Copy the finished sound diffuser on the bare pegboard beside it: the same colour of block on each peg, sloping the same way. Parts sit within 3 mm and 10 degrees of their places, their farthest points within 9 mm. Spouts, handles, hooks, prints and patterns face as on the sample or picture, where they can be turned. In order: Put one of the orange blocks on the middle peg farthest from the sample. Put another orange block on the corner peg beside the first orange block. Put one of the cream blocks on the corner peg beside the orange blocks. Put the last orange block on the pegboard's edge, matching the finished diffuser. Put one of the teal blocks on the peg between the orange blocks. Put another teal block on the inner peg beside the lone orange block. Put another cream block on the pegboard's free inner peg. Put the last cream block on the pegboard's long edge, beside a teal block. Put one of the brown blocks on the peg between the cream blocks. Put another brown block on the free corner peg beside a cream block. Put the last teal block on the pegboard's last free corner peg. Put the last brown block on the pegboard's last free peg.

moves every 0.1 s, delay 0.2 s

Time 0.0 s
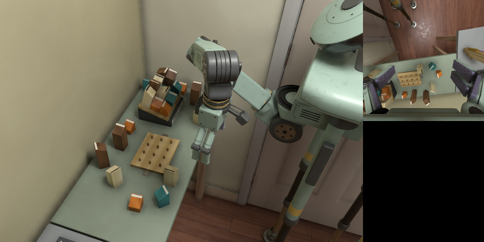C543 R526660397500600500453500412120e526642476

hold
B501503502
B503509509
B506518517
B508526525
B510533531
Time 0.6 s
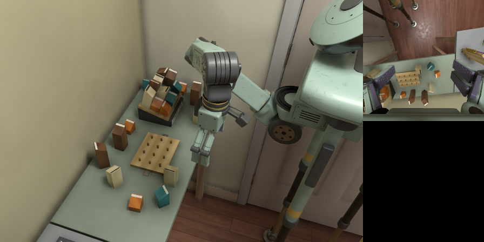C543 R524660389500600500456500410120e522642470

B511537534
B511538535
B511536534
B509532531
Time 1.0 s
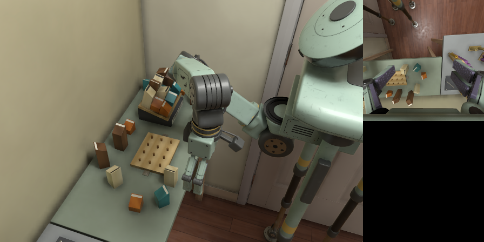C543 R516661365500600500465500406120e508642447

B508526525
B505518517
B503509508
hold
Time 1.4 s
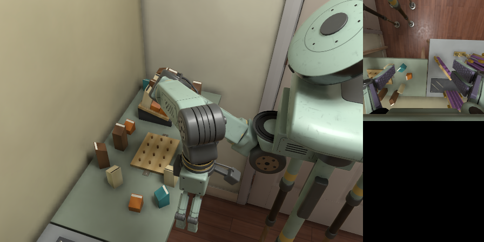C543 R513661349500600501471501404120e498642427

hold
hold
hold
hold
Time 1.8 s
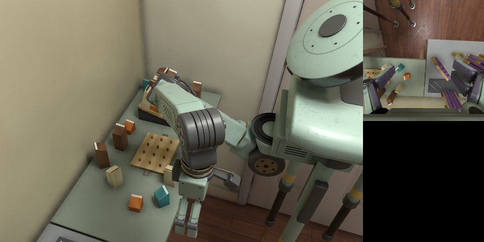C543 R513660349500600500471500404120e497642427

R500500502
R501500506
R503500517e503501517
R505500529e506501529
R507499542e511501542
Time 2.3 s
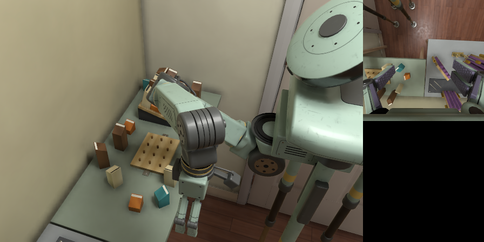C543 R514660351500600500471500404120e498643430

R509500552e517501552
R509500558e524502559
R510500561e532502562
R510501561e541502563
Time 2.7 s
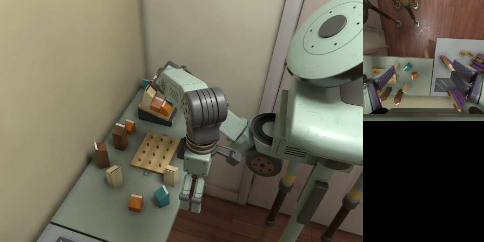C543 R517661369500600500471500404120e505643451

R510502560e550502561
R510504561e560504559
R510506562e571506556
R510508561e577508548
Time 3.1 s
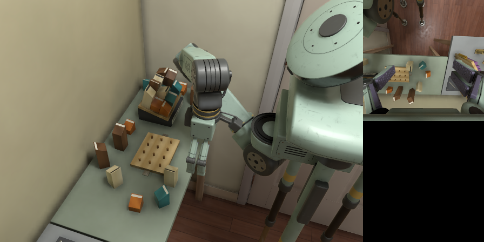C543 R522661398500600499471499404120e525645477

R510510560e584509540
R510512561e590510530
R510513561e593510519
R510514562e589512509
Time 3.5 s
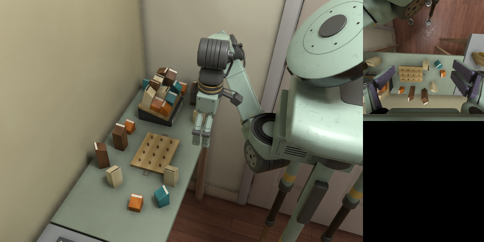C543 R525665420500600499471499404120e560650494

R509514560e579512500
R510514562e573511492
R510512561e562509488
R509510560e551507486
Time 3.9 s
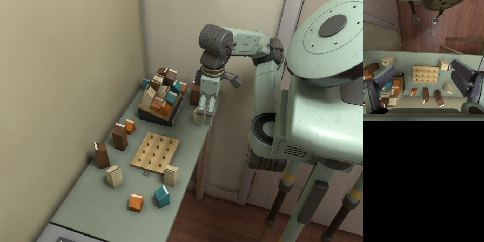C543 R530671446500600499471499404120e594655495

R508508556e539504486
R507506547e527503489
R505504536e517502493
R503502523e509501496
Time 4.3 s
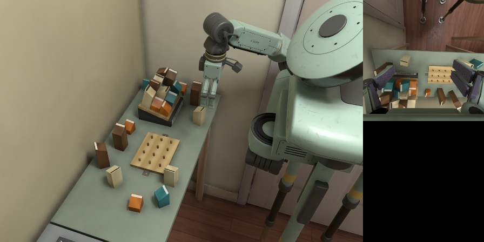C543 R534675470500600499471499404120e612658490

R501501511e504500498
Re501499499
R499500501
hold
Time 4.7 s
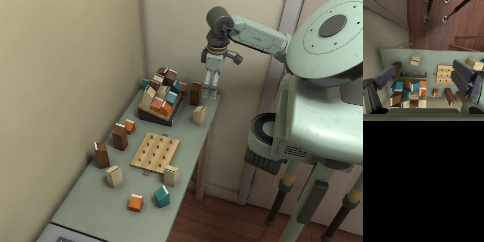C543 R536676478500600499471500404120e614658489

hold
hold
R499499502500501500500e502495497
R498499507500502500500e505490493
R496497519500505500500e504487492
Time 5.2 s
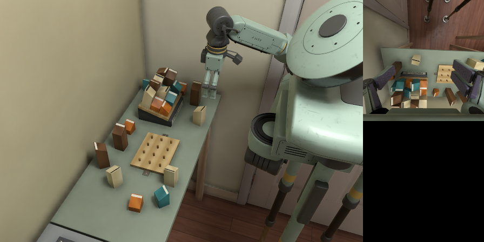C543 R535676479500600500471500404120e614657488

R494496531500508500500e499489495
R491495544501512500500e492493501
R488496553501514501500e487496505
R487497558501515501500
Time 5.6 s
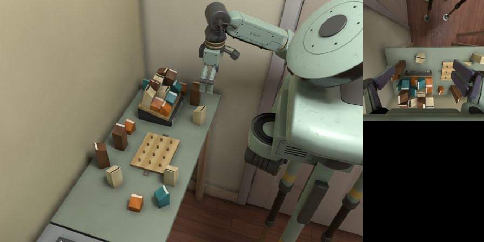C543 R534675488501600499463500407120e614653486

R488499556501515500500e479504512
R490500550501513500500
R491501540501510500500
R495500525501507500500
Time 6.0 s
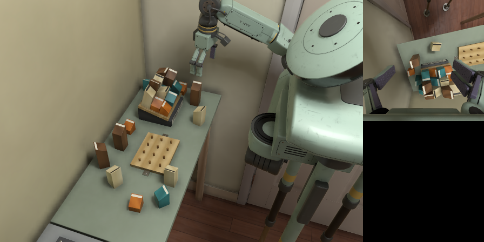C543 R528674514500600499442499419120e605653491

R497500512
R499500504
hold
hold
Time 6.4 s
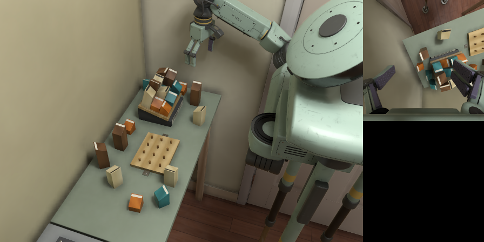C543 R527674521500600500437500422120e602653492

R500500500
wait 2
R499500499500501500460
R497500498500502500460
R491500494500505500460
R483500490500510500460e489499503
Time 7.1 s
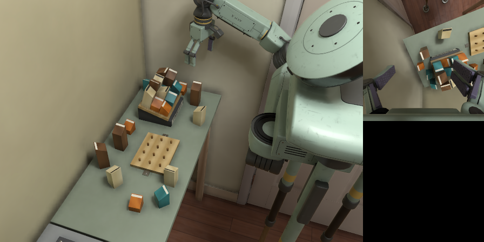C543 R526674521500600500436500423113e602653492

R473500484500515500460e482499505
R465500478500520500460e474501508
R457500473500525500468e467499507
R452501469500528501500e462497506
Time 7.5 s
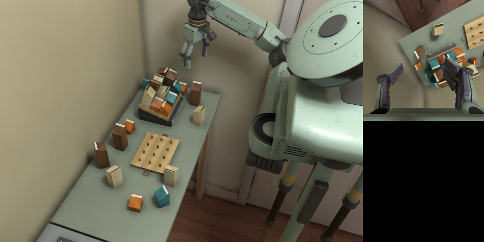C543 R518674516500600500424500435083e594652494

R449503468500529501500e458498505
R448506467500530500500e457495501
R448513467500530500500
R449521468500530501500
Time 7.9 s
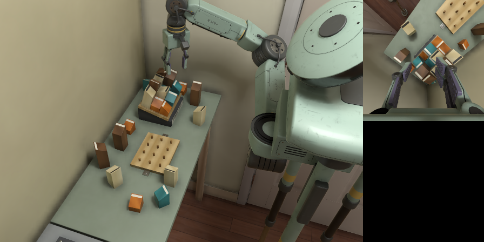C543 R495675501501600500403501476056e576651496

R450529468499530501500e461504499
R450535469499529501500e459509499
R454539471500527501500
R460539475500523501500
